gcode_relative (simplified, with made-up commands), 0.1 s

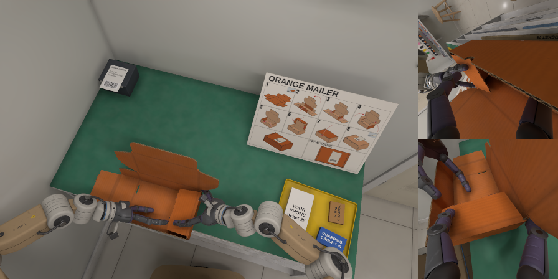R 420 41 865, 24 73 -64, 89 -43 -16, 126, tips 0 -71 147, 0 74 146. L 377 146 858, 10 -81 -58, 41 56 -72, 100, tips 0 57 146, 0 -59 146. Base. Camera 205 -45 1896, 41 4 -91, 10 -100 0

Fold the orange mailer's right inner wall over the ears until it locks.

T2 G91 G1 X0.0 Y0.0 Z0.0 A0.0 B0.0 C0.0 S112.9
